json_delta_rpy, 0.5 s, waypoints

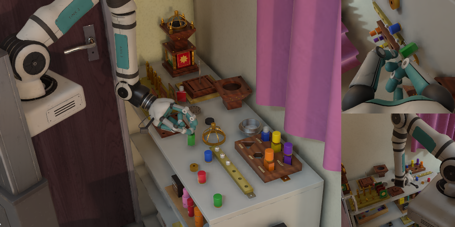R 446 -252 68, 25 -85 -47, 87 40 -27, 14, tips 0 -13 145, -22 7 87, -9 -14 111, -8 13 147, -39 -13 146. Base. Camera -594 -1286 1115, 57 61 -55, 69 -72 -8

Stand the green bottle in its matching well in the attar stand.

{"arm": {"position": {"x": 6.7, "y": -33.5, "z": 30.7}, "rotation": {"roll": -0.1, "pitch": 0.0, "yaw": 1.5}, "grip": 0.00, "thumb": {"thumb_x": 0.0, "thumb_y": 4.8, "thumb_z": -2.4}, "index": {"index_x": 1.4, "index_y": -0.8, "index_z": 6.2}, "middle": {"middle_x": -2.1, "middle_y": -2.3, "middle_z": -6.6}, "ring": {"ring_x": 3.2, "ring_y": -7.0, "ring_z": -3.7}, "little": {"little_x": 0.1, "little_y": 0.0, "little_z": -0.1}}}
